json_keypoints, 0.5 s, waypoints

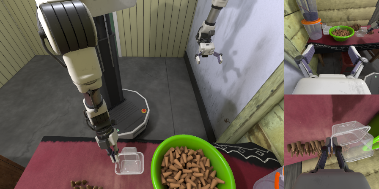R 523 -343 88, 47 -11 -88, 65 71 26, 4. L 538 276 293, 66 -73 -17, -75 -65 -8, 96. Camera 764 -406 712, -51 46 -72, 68 74 -1
{"right": {"points": [466.9, -329.0, 193.6, 515.0, -351.3, 85.3, 530.9, -334.0, 91.5]}, "left": {"points": [459.1, 364.1, 313.7, 494.4, 238.2, 287.9, 581.6, 314.1, 297.6]}}

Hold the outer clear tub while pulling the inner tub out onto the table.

{"right": {"points": [466.7, -329.3, 198.0, 516.3, -350.1, 90.2, 529.4, -335.9, 95.4]}, "left": {"points": [459.1, 364.1, 313.8, 494.4, 238.2, 287.8, 581.6, 314.1, 297.7]}}
